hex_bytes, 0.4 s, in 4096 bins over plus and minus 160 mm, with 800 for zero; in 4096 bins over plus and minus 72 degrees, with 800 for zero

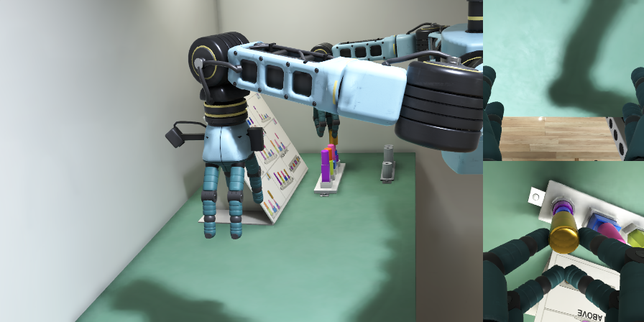R 207 468 1792, 0 100 -2, 11 -2 -99, 19, tips 18 -17 131, 19 18 131, -19 7 127, -19 -6 127. L -37 333 867, 0 100 0, 25 0 97, 112, tips 19 66 131, 19 -66 131, -19 -66 131, -19 66 131. Base. Camera 582, -2 29 96, 100 8 0

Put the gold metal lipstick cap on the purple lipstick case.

80C7FC91D800800800F75800800800800800800800800800800800800800800800800800800000800800800800800800800800800800800800800800800
